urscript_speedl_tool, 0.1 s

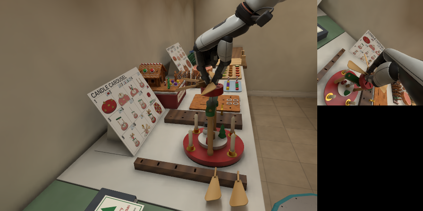R 153 188 595, 3 98 21, -90 -7 43, 0, tips 21 56 177, 24 76 178, 9 64 89, -14 61 80, -31 60 72. Base. Camera 485, -4 41 91, 100 10 0

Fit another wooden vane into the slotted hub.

speedl(in_tool([0.011, -0.023, 0.025, -0.12, -0.08, -0.01]), a=5)
rq_move(254)
set_thumb([0.000, 0.000, 0.000])
set_index([0.000, 0.000, 0.000])
set_middle([0.000, 0.000, 0.000])
set_ring([0.000, 0.000, 0.000])
set_little([0.000, 0.000, 0.000])
set_base([0.000, 0.000, 0.00])
